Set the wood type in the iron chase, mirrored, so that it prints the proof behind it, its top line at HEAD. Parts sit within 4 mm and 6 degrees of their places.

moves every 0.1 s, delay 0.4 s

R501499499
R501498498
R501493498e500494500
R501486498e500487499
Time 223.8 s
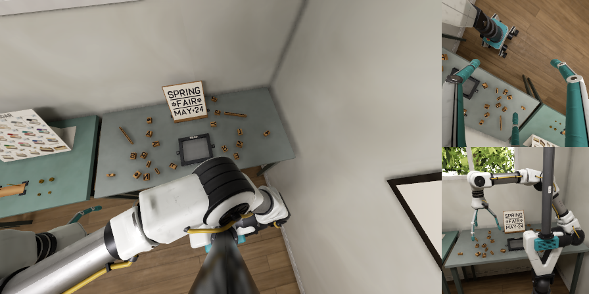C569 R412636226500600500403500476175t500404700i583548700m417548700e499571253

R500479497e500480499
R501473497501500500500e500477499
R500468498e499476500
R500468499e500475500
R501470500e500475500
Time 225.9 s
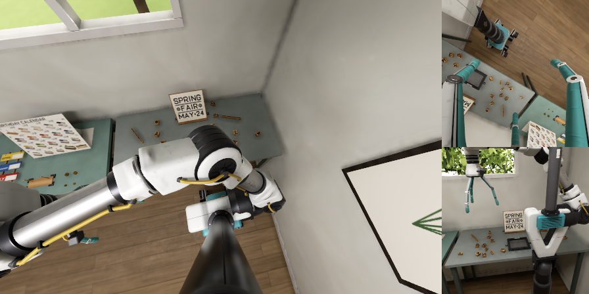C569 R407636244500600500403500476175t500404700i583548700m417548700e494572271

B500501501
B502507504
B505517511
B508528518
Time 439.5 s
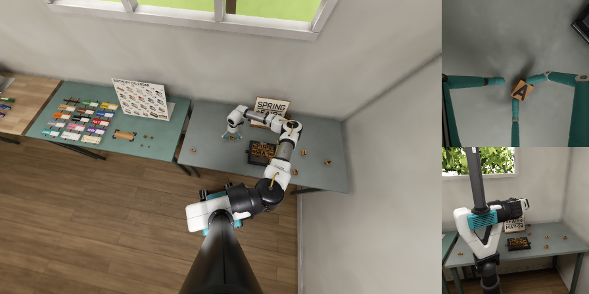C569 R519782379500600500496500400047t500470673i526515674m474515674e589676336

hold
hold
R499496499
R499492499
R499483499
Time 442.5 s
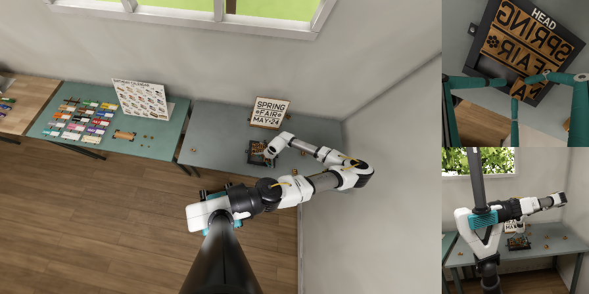C569 R580774327502600500598498482043t500474671i525513673m474513673e636655278

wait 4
R499499499
R498501499500501500500
R497503500
R498505499
R499505500
R500504500
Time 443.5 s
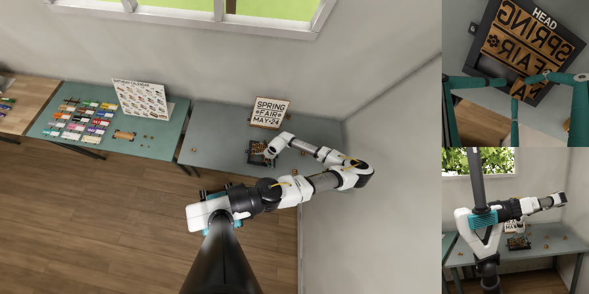C569 R580774327502600500599498483043t500474671i525513673m474513673e636655278

R500502502
R499501501
hold
R499502499
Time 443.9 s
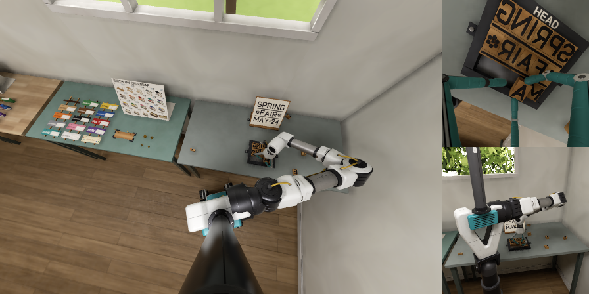C569 R579776327502600499598498482043t500474671i525513673m474513673e635656279

R499504499
R501505499
R502505498
hold
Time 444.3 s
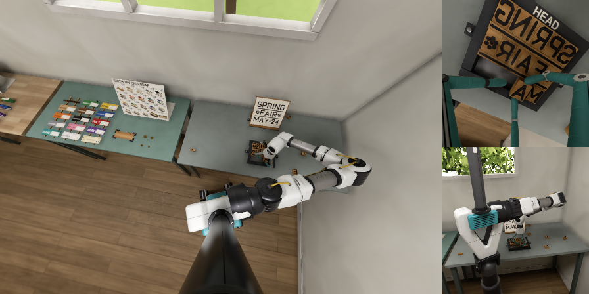C569 R579777328502600499598498482043t500474671i525513673m474513673e635656280

R501501498
Ri496500499
hold
hold
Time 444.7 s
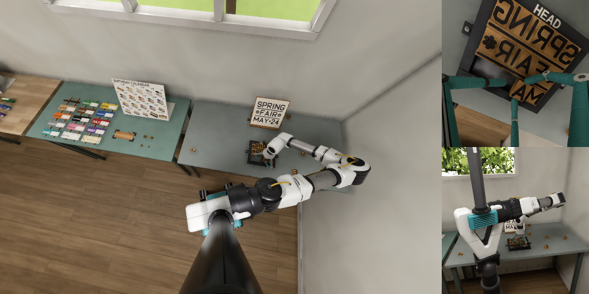C569 R580779328501600500598498482043t500474671i525512672m474513673e635656280

hold
hold
hold
hold
hold
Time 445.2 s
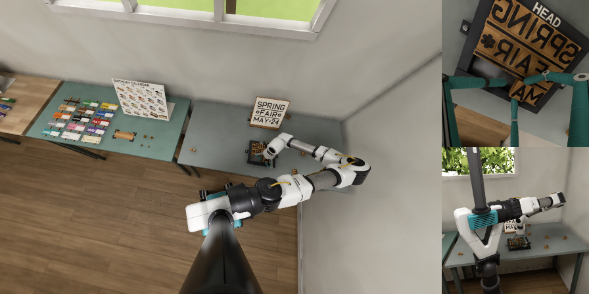C569 R580779328502600500598498482042t500474671i525511671m474513673e635656280

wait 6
R499499499i497501500
R499498499t500498501i499502501m502501499
R499496499t500495503i502504502m499503501
R499493499t500494503i503505502m498504501
R499486499i503504502
R500480500500501500500t500496506i504503507m497503506e502496486
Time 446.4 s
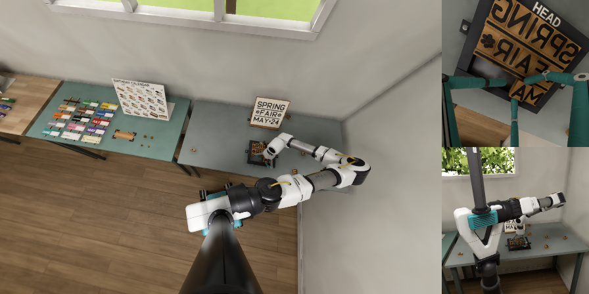C569 R580779328502600500598498482043t500473671i525512672m474513673e635656280

R504477504500505500500i503501506m497501506e503496485
R510479511500511500500e502497487
R518485521500521500500e500498494
R527493531500530500500e499500500
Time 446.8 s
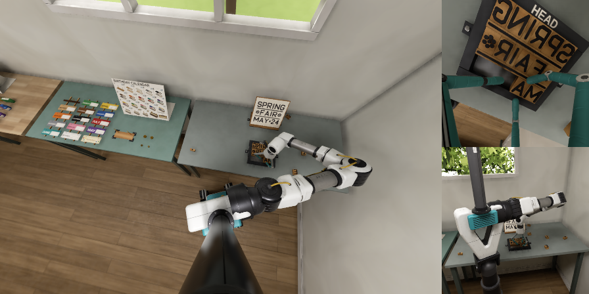C569 R581775328502600500598498482055t500466676i529517676m471517675e636655278

R536497541500540500500e498503507
R542499549500546500500
R546499552501550500500
R547499554501551500500
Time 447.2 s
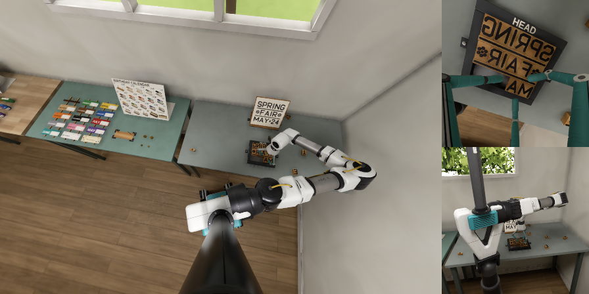C569 R587769335501600499592498461058t500465680i531517680m469517680e636654276

R547498553501551500500
R546498552501550499500
R542499548501547499500
R537500543502541499500
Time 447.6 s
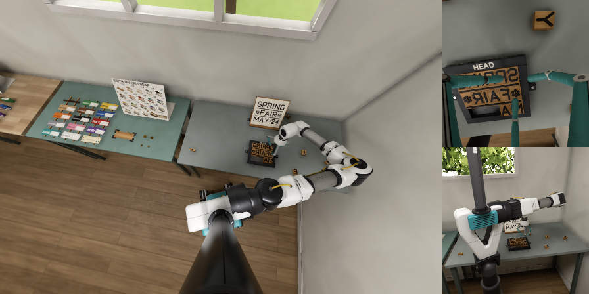C569 R602769353500600498554499416058t500465680i531517680m469517680e635656281

R530503534502533499500
R522505525502525499500
R514504516501517499500
R508503509501510499500e494502513
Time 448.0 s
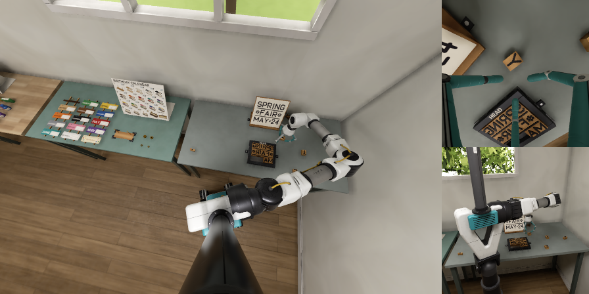C569 R618770371499600498498498400058t500465680i531517680m469517680e631659291

hold
hold
hold
hold
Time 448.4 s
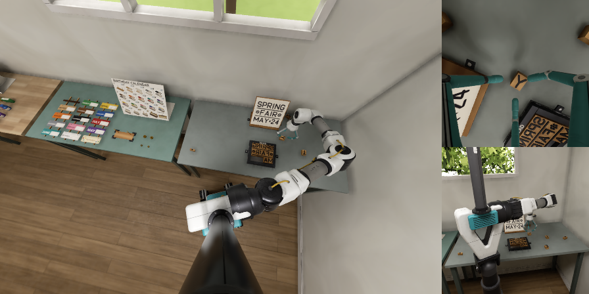C569 R624772379499600499473499404058t500465680i531517680m469517680e628661297

hold
R499498499
hold
hold
R498507498500501500500
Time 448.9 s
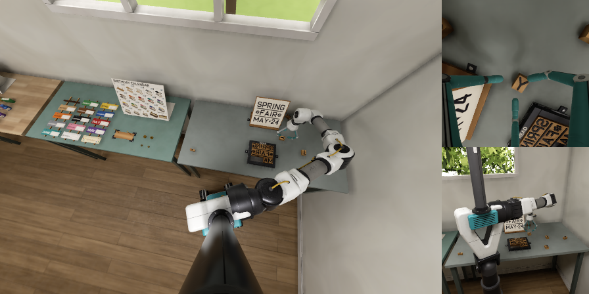C569 R625772379500600500472500404058t500465680i531517680m469517680e628661297

R497515498
R497521498
R498520499
R499514499
R499508498t500503492i497499492m503499492
R499504498t500509488i492496488m508496488
Rt500502499i498499499m502499499
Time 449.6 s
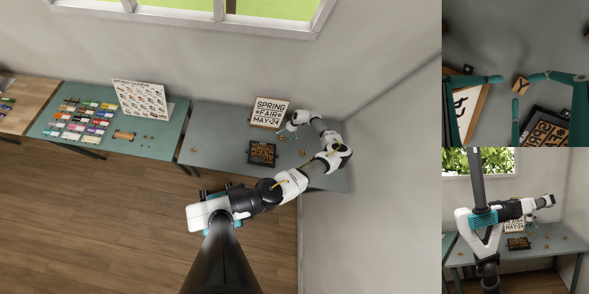C569 R624778379500600500472500404058t500465680i531517680m469517680e626663300

R499500499t500503499i496498499m503498499
Rt500502500i496498500m504498500
Rt500504497i495497497m505497497
Ri495498498m505498498
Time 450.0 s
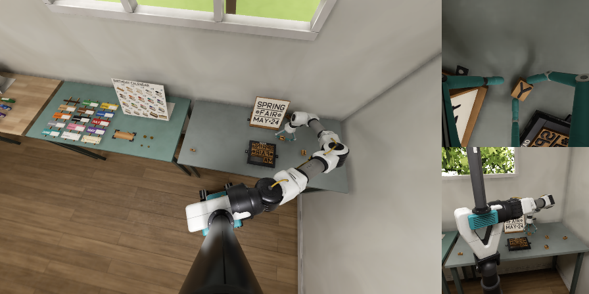C569 R624782379500600500471500404046t500471670i525515670m475515670e626664301

hold
hold
hold
hold
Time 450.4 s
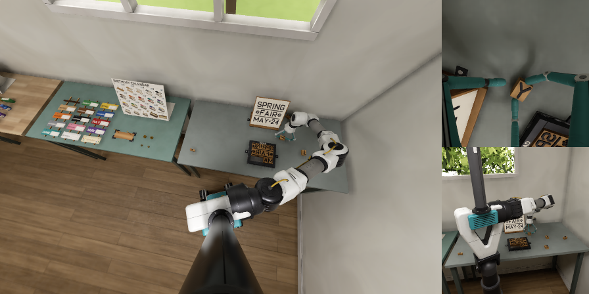C569 R624782379500600500472500404043t500473671i525513672m474513672e626664301

R498497498
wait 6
R499495498
R499491498
R499483498
R498477498500499500500
R493472493500495500500
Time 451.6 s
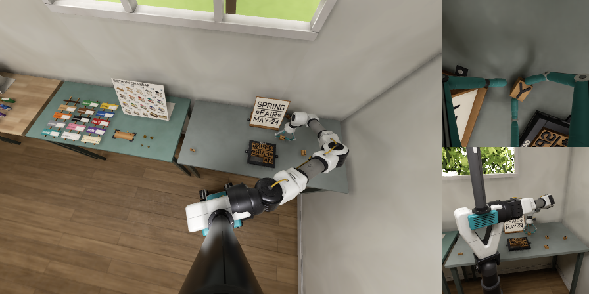C569 R624782379500600500472500404043t500474671i525513672m474513672e626664300

R487472486499489500500
R476478476499479500500
R466486467499470500500
R455493457499460500500
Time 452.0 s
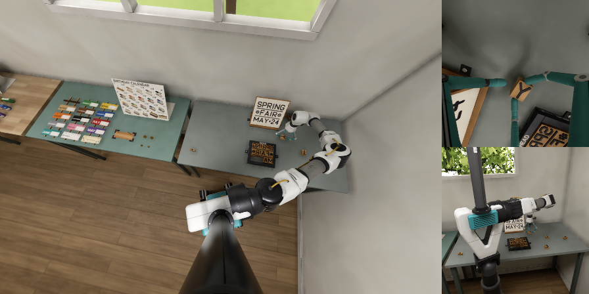C569 R624776379500600500472500404043t500474671i525513672m474513672e628661297

R448496451499453500500
R444498446499450500500
R443498445499449500500
R443499445499449500500
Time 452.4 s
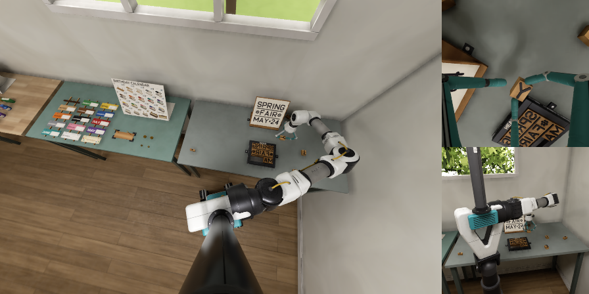C569 R615770370500600500500500400043t500474671i525513672m474513672e631658289

R444499446499449500500
R447503450499453500500
R453506455499458500500
R462508464499466500500
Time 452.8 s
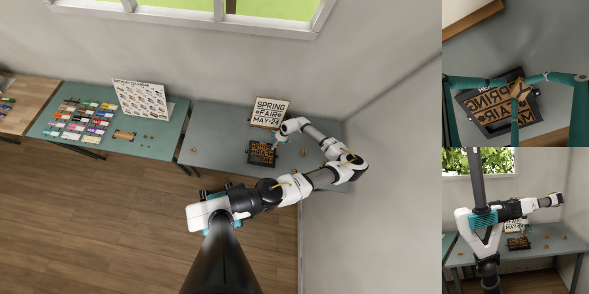C569 R596769352501600500558499418043t500474671i525513672m475513672e634656282

R471508472499474500500
R481507481499483501500
R489504488499490501500
R494501494
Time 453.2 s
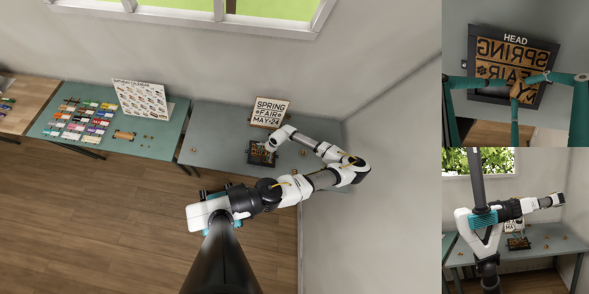C569 R578771335502600500593498463043t500474671i525513672m474513672e634656282

R497500497500499500500
hold
hold
hold
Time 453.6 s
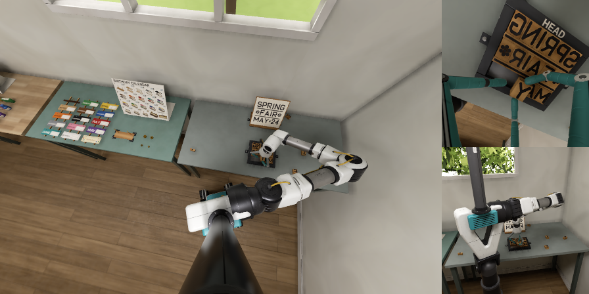C569 R572773329502600500598498483043t500474671i525513672m475513672e634657284

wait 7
R499499499
hold
hold
R499501499
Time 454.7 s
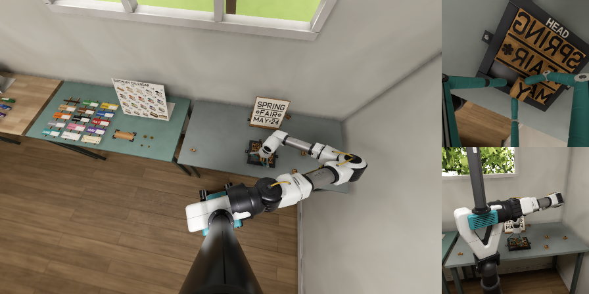C569 R572774328502600500599498483043t500474671i525513672m475513672e634657284

R499503499500499500500
R499505499
R499506500
R499504501
R500502501
R500501501
hold
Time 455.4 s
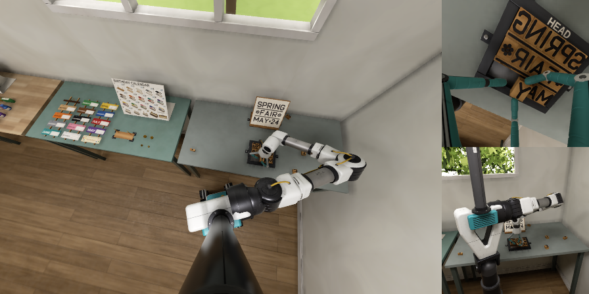C569 R572776329502600500599498484043t500474671i525513672m475513672e633658285

R499502499
R499504499
R500505499
R501505499
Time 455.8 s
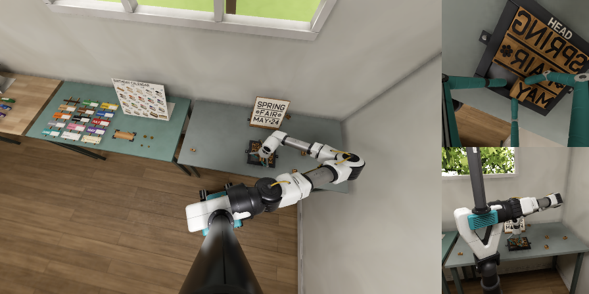C569 R572777329502600500599498484043t500474671i525513672m474513672e633658286

R501503498
hold
hold
hold
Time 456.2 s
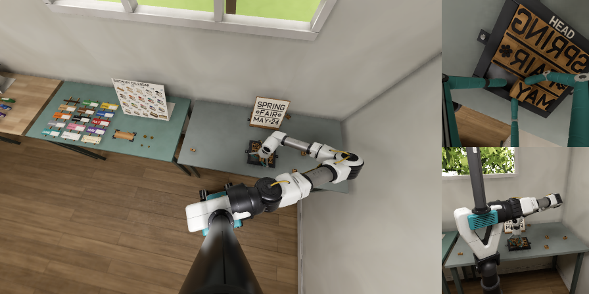C569 R572779329502600500599498484043t500474671i525513672m474513672e633659287

hold
hold
hold
hold
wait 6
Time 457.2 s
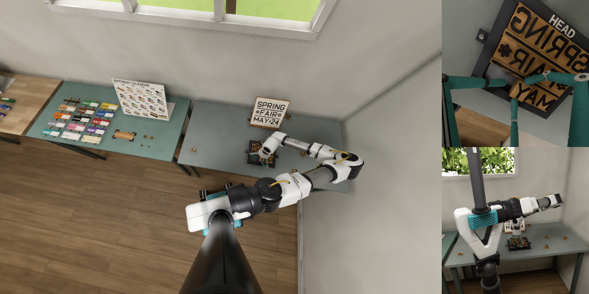C569 R573779329502600500599498484042t500474671i525512671m474512672e633659287

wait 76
R500499499
R500498499t500499501i498501500m504501499
R500496499t500496502i501503502m500502501
R499493499t500494503i503504503m498504502
R499486499i503504502
R499479499t500495507i504503507m496504507
R499474498t500497506m497502506
R499473498i501500504
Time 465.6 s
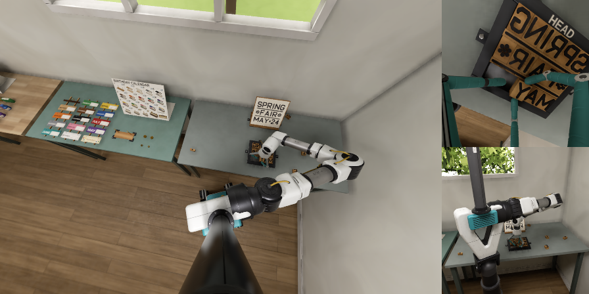C569 R573778329502600500599498484048t500470673i527515673m473514673e633659286

R499473499500500501500
R499475499
R499483499
R499491498500500501500
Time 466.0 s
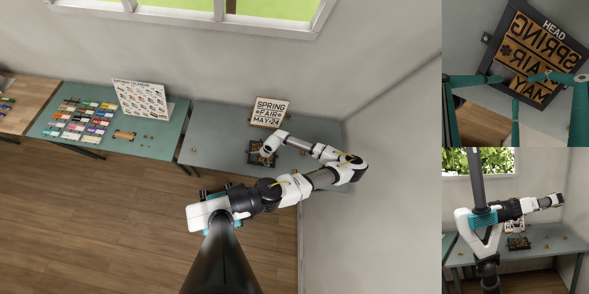C569 R573770329502600500599498484058t500465679i531518680m469518679e635656282

R499497499
hold
hold
B502497500
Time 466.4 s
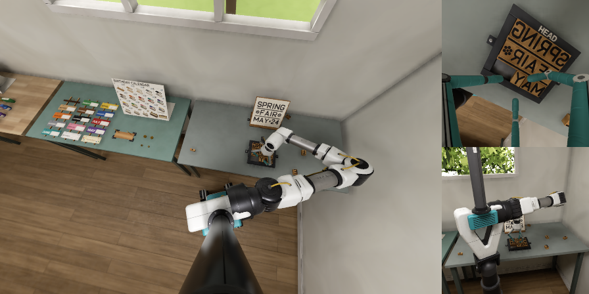C569 R573764329501600500599499484057t500465680i530517680m469518680e635654279

B507486501
B513472502
B518461502
B519459502
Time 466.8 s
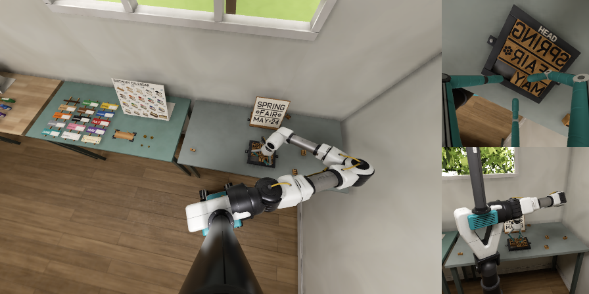C569 R573764330500600500599500484057t500465680i530517680m469518680e636654279

B516466501
B509480501
hold
hold
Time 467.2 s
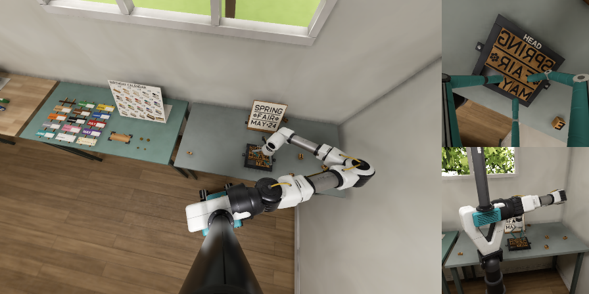C569 R575764330500600500599500484057t500465680i530517680m469518680e639654279

hold
hold
hold
hold
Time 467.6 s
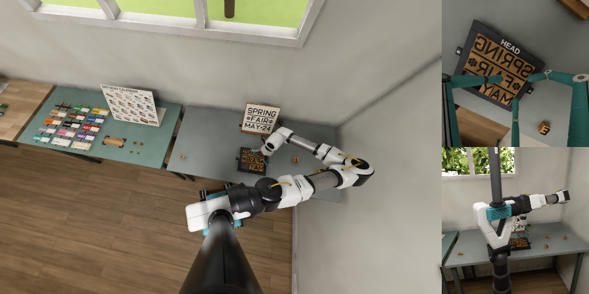C569 R569764328499600500599501484057t500465680i530517680m469518680e630654278

hold
hold
hold
hold
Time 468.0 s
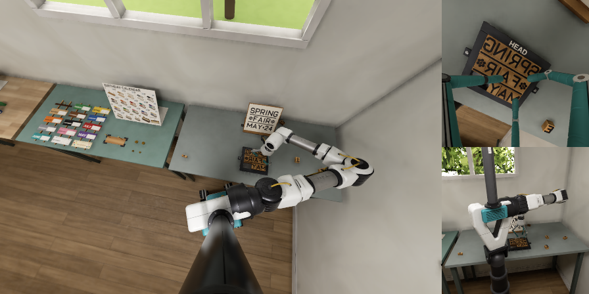C569 R573764329500600500599500484057t500465680i530517680m469518680e636654279

hold
R503499505501503502500t500505488i496498488m505497488
R509500512501506504500
R519502522502511507500t500504491i497498491m504498491
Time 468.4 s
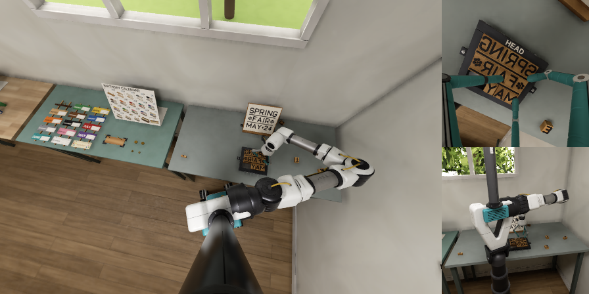C569 R573764329500600500599500484057t500465680i530517680m469518680e635654279

R527503530503516509500t500501499i499499499m501500499
R539505537504521512500t500505498i495497497m504497498
R548506542506524514500t500501499i499499499m501499499
R554507543508526515500t500501500m500499500
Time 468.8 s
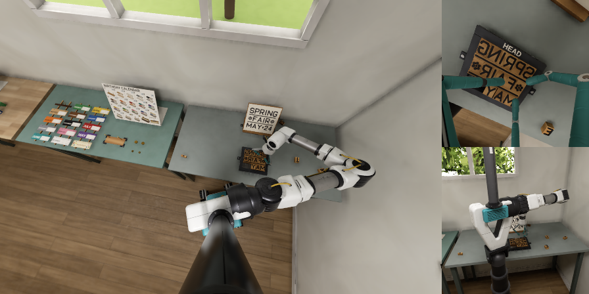C569 R575764333496600501597504477046t500470668i526515668m475515668e636653277

R556508543510527514500t500499501i501501501m499501501
R553507544512527513500
R550506547513527512500e501507499
R545506550514527511500e500511506
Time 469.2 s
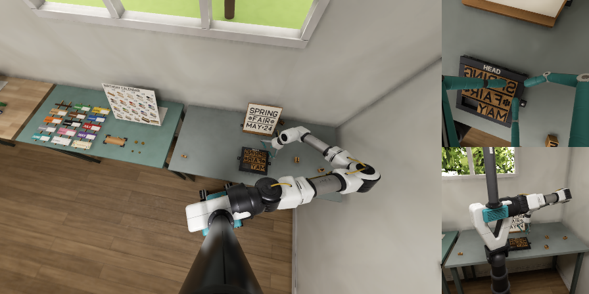C569 R590767348481598509585521452041t500473667i524513667m477513667e637651272

R539505555513525510500e497514515
R533504559509518506500
R527502563
R522500567503503500500
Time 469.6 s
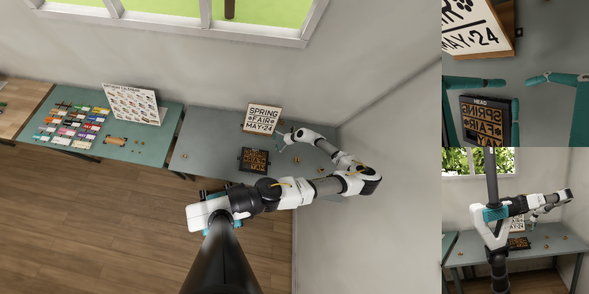C569 R607769367472591530561541432042t500473667i524514667m476514667e637652271

R518500567e479520558
R514499562
R511497555
R507498544
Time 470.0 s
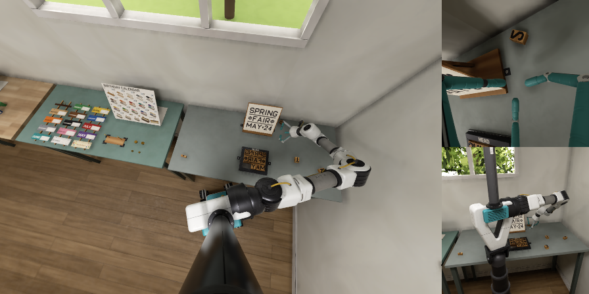C569 R619770390472587541547549427042t500473667i524514667m476514667e634658283

R505498533
R502498520
R501497511
hold
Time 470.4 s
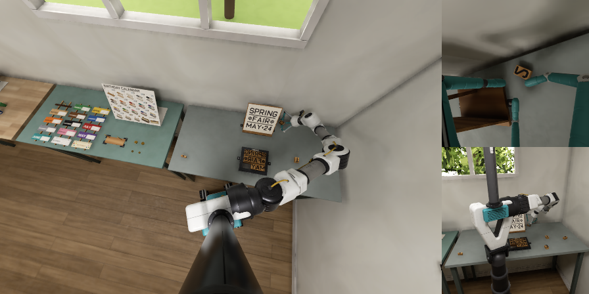C569 R624771410472587542547550427042t500473667i524514667m476514667e625666301

hold
R498498499
hold
hold
